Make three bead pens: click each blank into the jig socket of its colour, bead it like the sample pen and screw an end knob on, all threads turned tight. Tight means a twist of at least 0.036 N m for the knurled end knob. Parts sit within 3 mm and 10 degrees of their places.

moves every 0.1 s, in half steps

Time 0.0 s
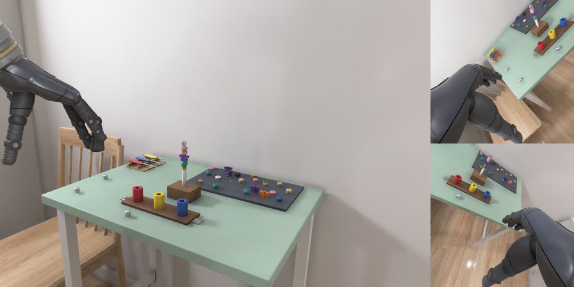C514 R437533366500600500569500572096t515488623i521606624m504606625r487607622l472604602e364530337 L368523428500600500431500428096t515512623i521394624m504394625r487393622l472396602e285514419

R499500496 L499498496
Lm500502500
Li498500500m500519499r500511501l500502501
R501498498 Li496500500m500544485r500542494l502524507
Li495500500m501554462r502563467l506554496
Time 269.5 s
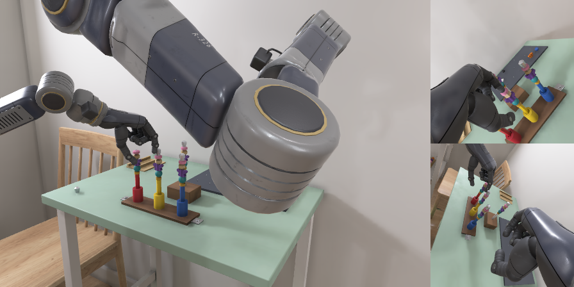C514 R514536406489598514437483576014t517527606i517567608m506544574r490540566l479539559e510516316 L455555435528594519423534447025t515481625i516426625m507457574r490460566l479460559e351552410

L494502533
L514500527i499499501
L525498510
L531498492
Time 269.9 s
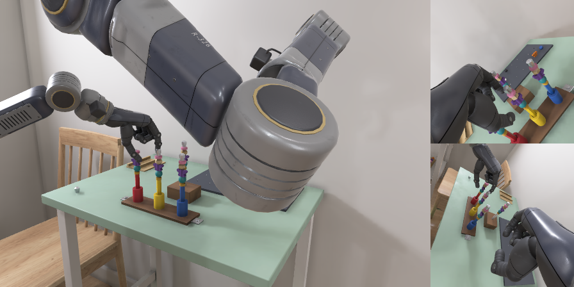C514 R514536407489598513437483576014t517527606i517567608m506544574r490540566l479539559e510516316 L459555440528594519423534446025t515481625i515426626m507457574r490460566l479460559e354552409

L520498476i500498500
L503500466
L482500472
L467498486i500502499
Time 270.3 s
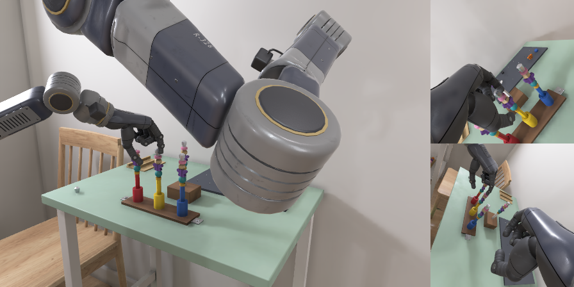C514 R514536406489598514437483576014t517527606i517567608m506544574r490540566l479539559e510516316 L459555434528594519423534447026t515481625i515424626m507457574r490460566l479460559e355553410

L467498507i500503499
L475500523e479494506
L496500530
L515500527
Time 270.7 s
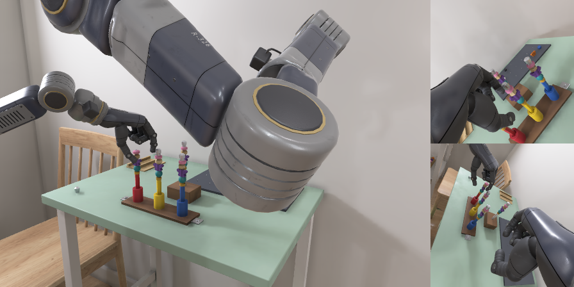C514 R513536406489598514437483576014t517527606i517567608m506544574r490540566l479539559e510516316 L455555437528594519423534447023t515481625i515428625m507457574r490460566l479460559e350552411

L526500512
L529498492i500497501
L518498474i500497501
L503498464
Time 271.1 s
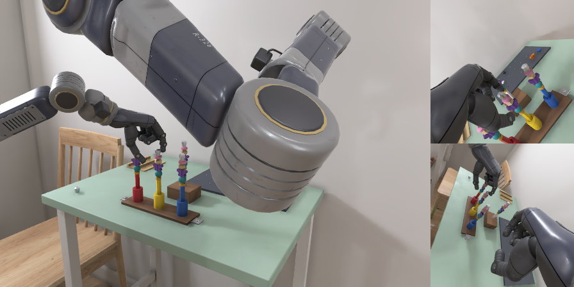C514 R514536406489598513437483576014t517527606i517567608m506544574r490540566l479539559e510516316 L461556437528594519423534446026t515481625i514423626m507457574r490460566l479460559e356553410

L482498472
L471498483
L474500488i501502500
L485496490i500502500
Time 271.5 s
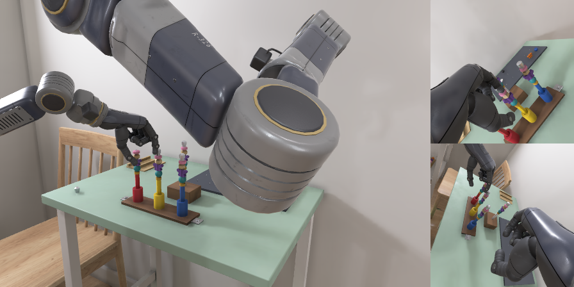C514 R513536406489598514437483576014t517527606i517567608m506544574r490540566l479539559e510516316 L456555433528594519423534447025t515481625i515425626m507457574r490460566l479460559e352552411

L494476491
L498460494
L499470496
L497488497
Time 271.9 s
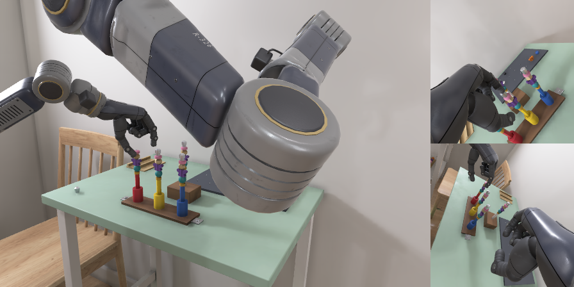C514 R514536406489598514437483576014t517527606i517567608m506544574r490540566l479539559e510516316 L456550432528594519423534446024t515481625i515426626m507457574r490460566l479460559e355553411

hold
hold
L498522501
L501542504
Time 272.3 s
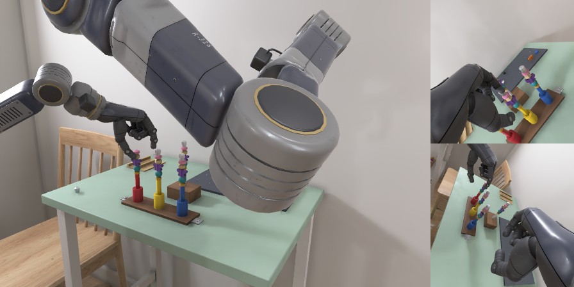C514 R514536406489598514437483576014t517527606i517567608m506544574r490540566l479539559e510516316 L456553432528594519423534447024t515481625i515426626m507457574r490460566l479460559e354552411

L500532508
L499510513
L491500519
L484498525
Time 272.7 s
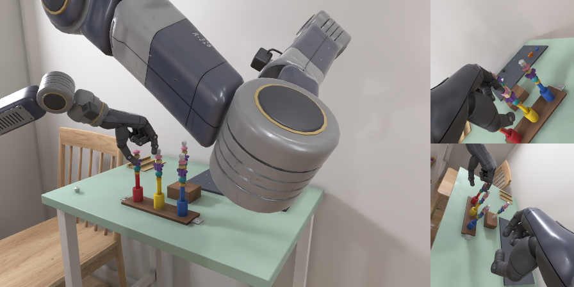C514 R514536406489598514437483576014t517527606i517567608m506544574r490540566l479539559e510516316 L456556435528594519423534447024t515481625i515428626m507457574r490460566l479460559e351552411

L493500529i500498500
L511500526
L524498514i499495500
L531498494i499493500
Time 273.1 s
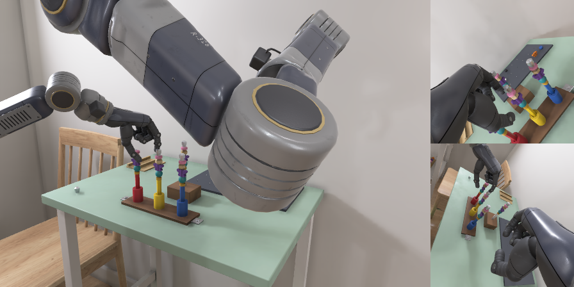C514 R513536406489598513437483576014t517527606i517567608m506544574r490540566l479539559e510516316 L458555440528594519423534446024t515481625i515427625m507457574r490460566l479460559e354552410

L522500475
L505500464
L482498472
L467498486
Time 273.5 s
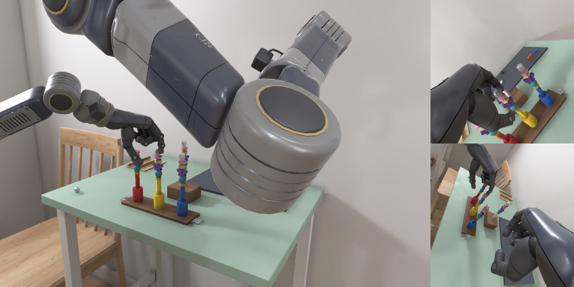C514 R514536406489598514437482576014t517527606i517567608m506544574r490540566l479539559e510516316 L459555434528594519423534447026t515481625i515422625m507457574r490460566l479460559e354553411

L469498506i501502500
L475500523i500503500
L492500533
L510500530i498500500
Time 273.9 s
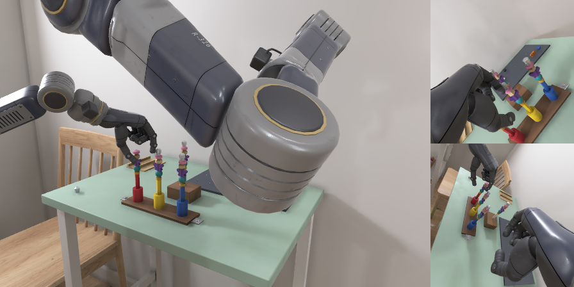C514 R513536406489598514437483576014t517527606i517567608m506544574r490540566l479539559e510516316 L456555438528594519422534447022t515481625i516431625m507457574r490460566l479460559e350552410

L525500516i498496501
L532500496i499494501
L522498475i500495501
L505498464
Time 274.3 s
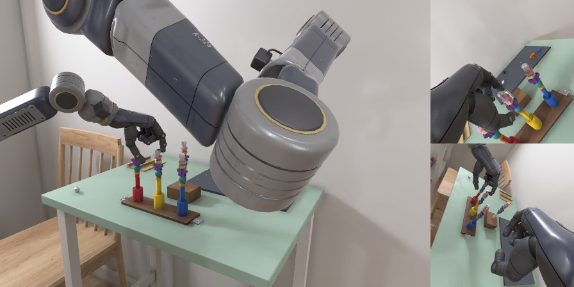C514 R514536407489598513437483576014t517527606i517567608m506544574r490540566l479539559e510516316 L461556437528594519423534446026t515481625i514422626m507457574r490460566l479460559e356553410

L484498471
L471498483
L475498490i501503499
L485496492i500503499
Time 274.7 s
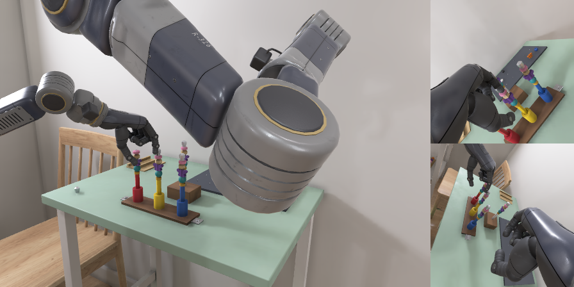C514 R513536406489598514437483576014t517527606i517567608m506544574r490540566l479539559e510516316 L456555433528594519423534446025t515481625i515425625m507457574r490460566l479460559e352552411

L495478491
L498460492
L497468495
hold
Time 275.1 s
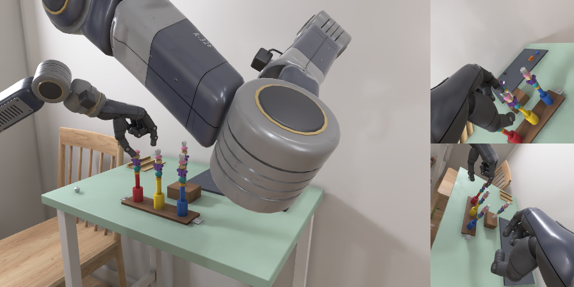C514 R514536406489598514437483576014t517527606i517567608m506544574r490540566l479539559e510516316 L456550431528594519423534447025t515481625i515426625m507457574r490460566l479460559e355553411

hold
hold
hold
Lt500503500i501495501m499500504
Lt499513501i503485502m499495522
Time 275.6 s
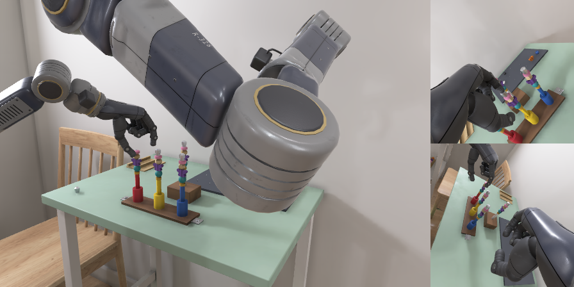C514 R514536406489598514437483576014t517527606i517567608m506544574r490540566l479539559e510516316 L456550432528594519423534447026t515481625i515425625m506457575r490460566l479460559e355553411

L498498499t500523500i504479501m498473543
Lt500526498i506478499m499449543
Lt500519498i506485498m500446526
Lt500510498i504491498m503466506
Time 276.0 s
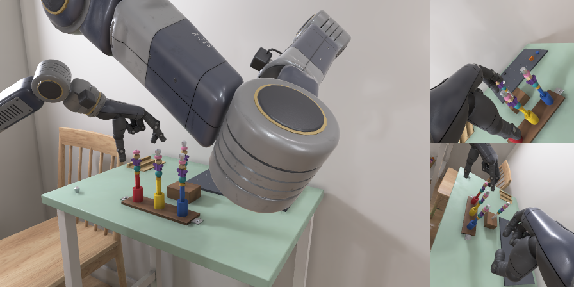C514 R514536406489598514437483576014t517527606i517567608m506544574r490540566l479539559e510516316 L456550432528594519423534447091t515510624i522398625m505410626r490460566l479460559e355553411

Lm502484500
Lm501494499
L499500502498494501500t500494502i500504501m500505500
L509500512489466507500t500488502i500512501m500511500
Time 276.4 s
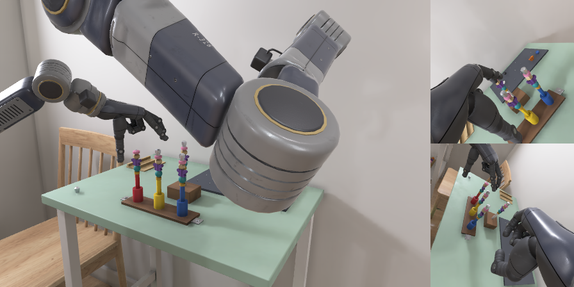C514 R514536406489598514437483576014t517527606i517567608m506544574r490540566l479539559e510516316 L456550432527594519423533445096t515511623i523396625m506396625r490460566l479460559e356553411

L523500523479436514500t500489501i500513501m500512500
L531498529473422515500t500489500i501510500m500512500e657494475
L529498530474420517500t500491500i500510500m500512500
L523502523477430516500t500490500i500510500m500512500
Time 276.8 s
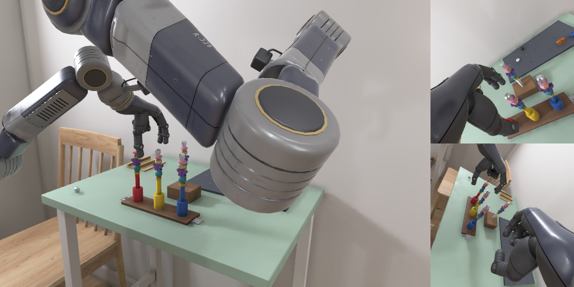C514 R514536406489598513437483576014t517527606i517567608m506544574r490540566l479539559e510516316 L461550437511599513454516413072t515497625i524410626m506411625r490460566l479460559e385552406

L514506521482444511500t500490500i500510500m500512500
L506514513489468507500t500491500i500511500m500512500
L500520506t500491500i500512500m500512500
L496514501500498500500t500491500i500513500m500507500
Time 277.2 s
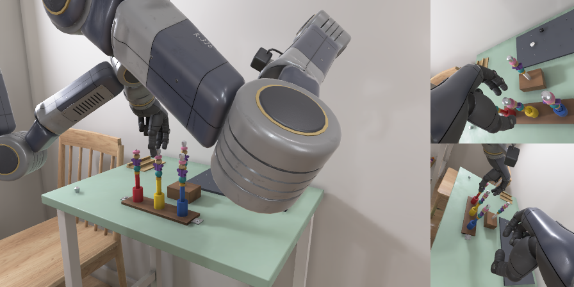C514 R514536406489598513437483576014t517527606i517567608m506544574r490540566l479539559e510516316 L464553440500600503486503401042t515484625i524426626m506428626r490460566l479460559e397548405

Lt500490500i500507500m500506500
Lt500499499i500503499m500502499
Lt500495499i500504499m500505499r500499499
Lt500495500i500506500m500504500r500499500
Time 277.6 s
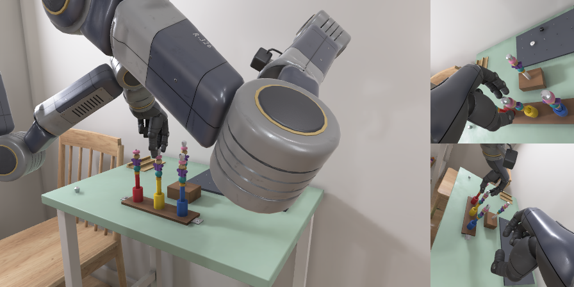C514 R514536406489598514437483576014t517527606i517567608m506544574r490540566l479539559e510516316 L464554440500600503486503401029t515478624i524434625m506434625r490460566l479460559e396548405

Lt500496500i500504500m500504500
Lt500496500i500505500m500504500
Lt500495500i500505500m500505500
Li500505500l500501500
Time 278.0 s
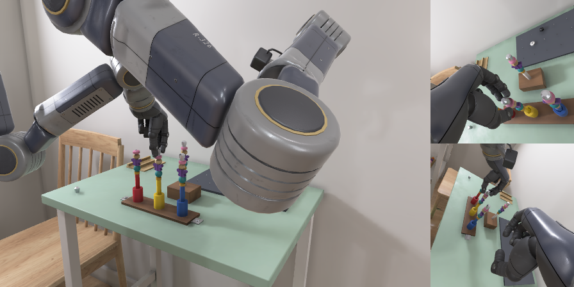C514 R514536406489598514437483576014t517527606i517567608m506544574r490540566l479539559e510516316 L464554440500600504486503401016t515471624i524441626m506440625r490459566l479460559e396548405

Lt500495500i500500499m500505500
Lt500495500i500499499m500499500
Lt500495500i500499500m500499500
Lt500495500
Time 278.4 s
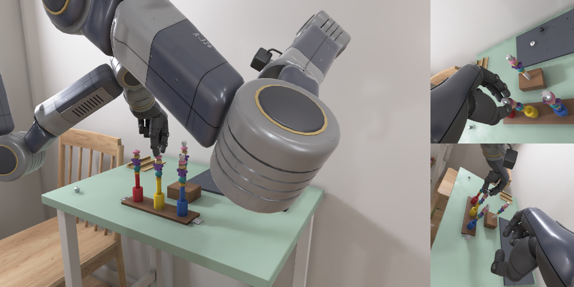C514 R514536406489598514437483576014t517527606i517567608m506544574r490540566l479539559e510516316 L464554440500600503486503401010t515465625i524440625m506440626r490459566l479461559e396548405

Lt500495500
Lt500497499i499503499m500503499
Lt500492497i499506498m500506498r500500498l500499498
Lt501487495i498508497m500508496r500500497l501500497
Lr500500497l501500497
L498498499500508500500t501486495m499507497r500500497l501499498
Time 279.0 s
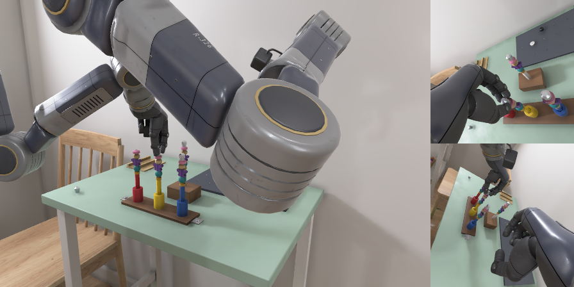C514 R514536406489598513437483576014t517527606i517567608m506544574r490540566l479539559e510516316 L464554440500600503486503401006t515463624i523442625m507442625r490459563l479461557e396548405

L498498501500548500500i499507498r500500497l500500498
L496500501499588498500r500500497l500500498
L494498502499608498500
L494498502499612498500r500499497l500499498
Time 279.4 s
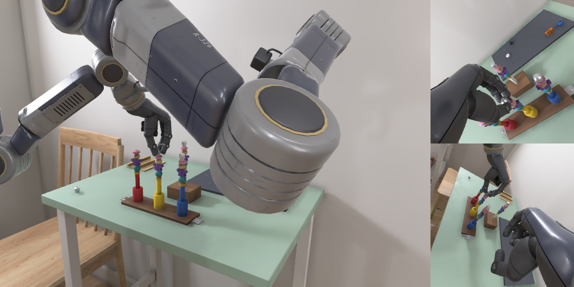C514 R514536406489598514437483576014t517527606i517567608m506544574r490540566l479539559e510516316 L464554440502600502436503423005t516462624i524442625m506442625r490460560l479461554e386552408

L497500503499612498500
L498498501499610498500
L498498501500610500500t499487495r499499498l500499498
L499498502500612500500e557484528
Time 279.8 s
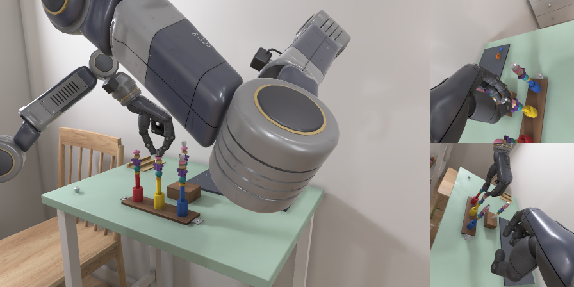C514 R514536406489598514437483576014t517527606i517567608m506544574r490540566l479539559e510516316 L463554441502600500400502495005t517462624i524442625m505443625r490458557l479459552e385552412

L500498500499614498500
L500498500499606498500
L498496501499566498500t496487495m501503498r500499499l500499500
hold
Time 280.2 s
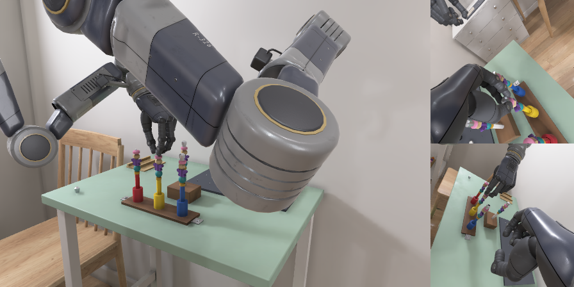C514 R514536407489598513437483576014t517527606i517567608m506544574r490540566l479539559e510516316 L464554441503600498420504561004t519462624i524441625m506444624r490458556l478459551e397547420

L497498497500504500500
Lt494487495m500503499
hold
Lt495490497i499506498m500503499
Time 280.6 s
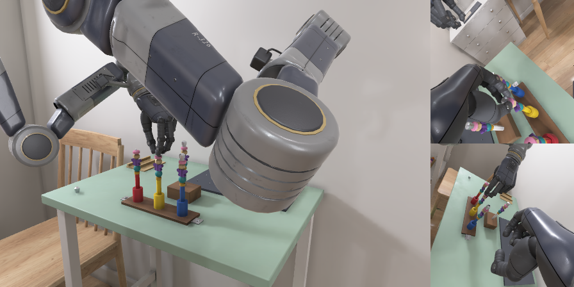C514 R514536406489598514437483576014t517527606i517567608m506544574r490540566l479539559e510516316 L464554441503600498421504562005t518462624i524441625m506444625r490457556l478458551e397547420

L499498498500504500500t498497499i500502499m500501499
L497498497500498500500t500501500i500499500m500499500
L497498497500456500500t500502500i500498500m500497500
L497500497500412500500t500502500i500496500m500496500
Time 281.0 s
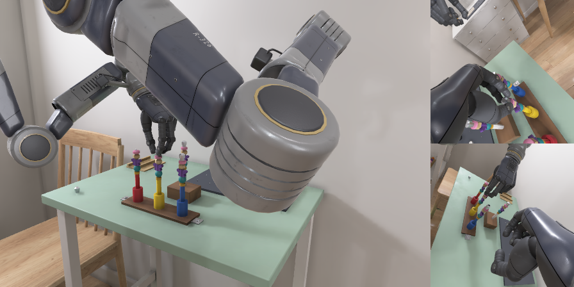C514 R514536406489598513437483576014t517527606i517567608m506544574r490540566l479539559e510516316 L464554441503600498414503552009t519465625i524440625m506442625r490457556l478458551e395548419

L495500497500392500500t500502499i500496500m500496500
L495500497500388500500t500502499
L497500497500386500500t499502500r500501502l500501501
L499498498502386499500t498502500m500499500r500502504l501502503
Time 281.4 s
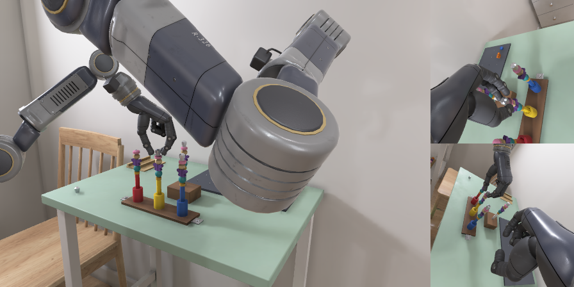C514 R514536406489598514437483576014t517527606i517567608m506544574r490540566l479539559e510516316 L463554440502600500401502483015t519467624i524437625m506439625r490457556l478458551e383552411

L500498500502386499500t497502500r500501503l500501502e511498478
L499498498502386499500m500499500r500501506l501501505
L499498498502386499500m500499501r500501505
L498498499502394499500r500501504l500500502
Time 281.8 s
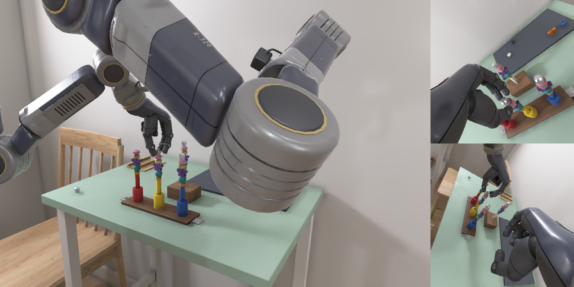C514 R514536406489598513437483576014t517527606i517567608m506544574r490540566l479539559e510516316 L464554440502600502457503410018t516470624i524436625m506437625r490460563l479460556e389551406

L498498499502432499500r500500502l500500502
Lr500500502
L496498501501496502500t499500501
Ll500500501
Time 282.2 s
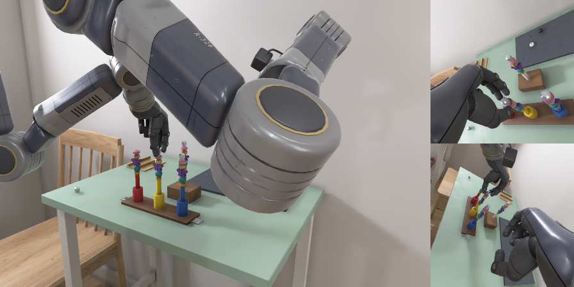C514 R514536406489598513437483576014t517527606i517567608m506544574r490540566l479539559e510516316 L464554440501600504485504401018t516470624i524436625m506437626r490460565l478460558e396548405

Lt499497500i500504500m500505500l501501501
L498500499t500494500i500505500
Lt500494500i500505500m500506500
L498500499t500495500i500506500m500506500
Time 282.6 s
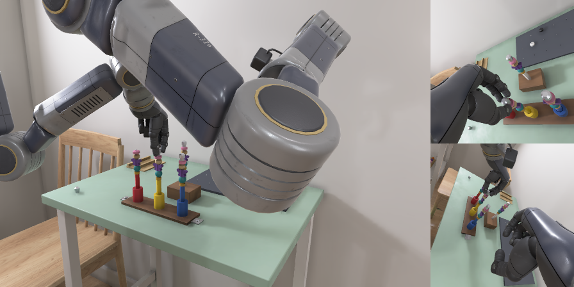C514 R514536406489598514437483576014t517527606i517567608m506544574r490540566l479539559e510516316 L464554440500600504485504401009t515465625i524441626m506441626r490460566l479461559e396548405

Lt500500499i500506500m500501500
Lt500496498i499502499m500503498
Lt501490497i498502498m500505497r500500499l500500499
Lt501487497i498503498m500506497r500500497l500500497
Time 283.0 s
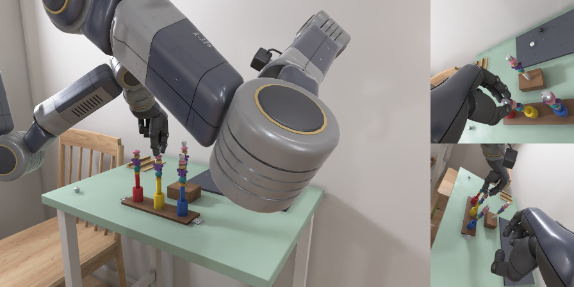C514 R514536406489598513437483576014t517527606i517567608m506544574r490540566l479539559e510516316 L464554440500600504485504401007t515465624i524443625m506443626r490460566l479461559e396548405

L498498499500508500500i499505498
L496500501500546500500t501490497r500500497l501499497
L494500502498586501500r500500497
L494500502498606501500t500489496l501499498
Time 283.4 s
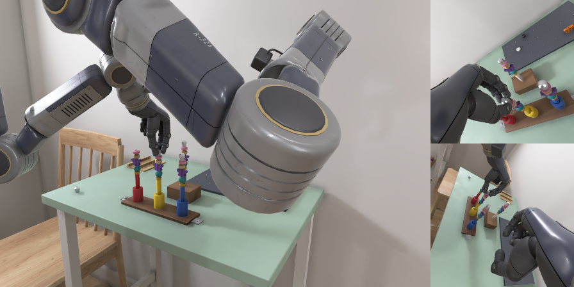C514 R514536406489598514437483576014t517527606i517567608m506544574r490540566l479539559e510516316 L464554440501600503454503411006t517463624i524442625m506444625r490460562l479460555e389551407

L496500501499612498500t498488496i499507498m500506498r500500497l500500498
L496500501499612498500t496487495i498509497l500500498
L496500501499612498500r500499497l500500498
L498500501499612498500t495487495l500499498e532494518
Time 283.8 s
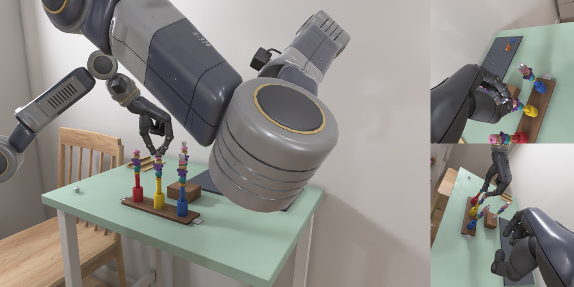C514 R514536406489598514437483576014t517527606i517567608m506544574r490540566l479539559e510516316 L463554441502600501403502475004t519463624i524441626m506445625r490460559l479460553e383552411

L498498501499612498500t494487495
L498498499499612498500t493487495m500503498r500499499l500499499
L498498499499606498500
L498498499499568498500t491487496m500502499r499499499
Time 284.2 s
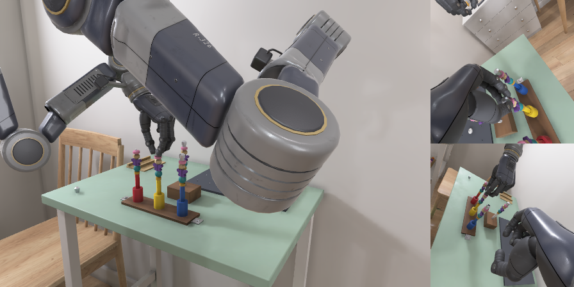C514 R514536406489598513437483576014t517527606i517567608m506544574r490540566l479539559e510516316 L464554441502600498415503553003t520462624i524441626m506447624r490459557l478459551e396548419

hold
Lt490488495r500499499
L495498497500500500500
L498498499
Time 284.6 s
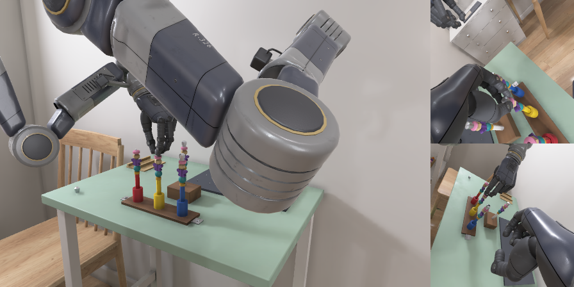C514 R514536406489598514437483576014t517527606i517567608m506544574r490540566l479539559e510516316 L463554441503600498421503562003t520462624i524441626m506446625r490458556l478459551e397547420

Lt493491497i499507498m500502499
L498498499500504500500t498497499i500503499m500501500
L497498497500498500500t500501500i500499500m500499500
L497500497500456500500t500502500i499498500m500497500
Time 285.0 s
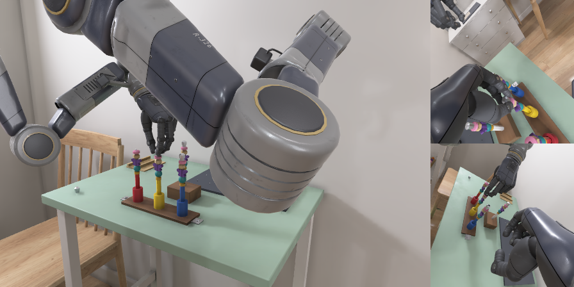C514 R514536406489598513437483576014t517527606i517567608m506544574r490540566l479539559e510516316 L464554441502600498421503562005t520463624i525440626m506446625r490458556l478459551e398547421

L495500495500412500500t500503500i499497500m500496500
L495498495500390500500t500503500i500496500m500495500
L497498495502386499500t498504500m500492501r500500503l500500503
L497498497502386499500t497503500i500499499m501492500r500501504l500501503
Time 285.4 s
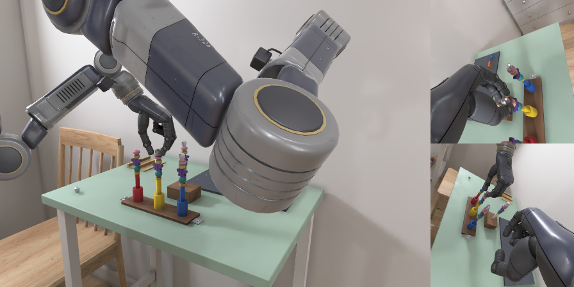C514 R513536406489598514437483576014t517527606i517567608m506544574r490540566l479539559e510516316 L463554441502600500400502493014t519467624i524436626m506440625r490458557l478459552e385552412

L499498498502386499500t496502500m501494500r500500505l501502506
L500498500502386499500m501499500r500501504e511498478
L500498500501386498500r500500503l500500503
L499496498502384499500m500502500l500500502
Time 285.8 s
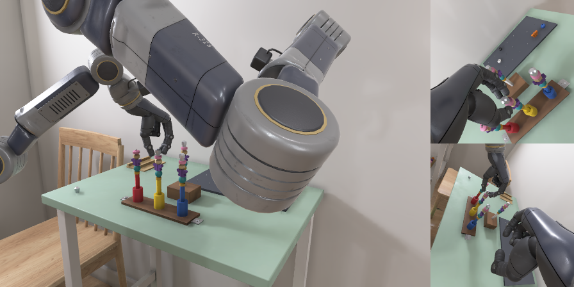C514 R514536406489598513437483576014t517527606i517567608m506544574r490540566l479539559e510516316 L463554440501600501438502421018t516469624i524436625m507435625r490459563l479460557e386552408

L499496498504392499500r500500502l500500502
L499496498504432499500
L498496501
Lr500501501
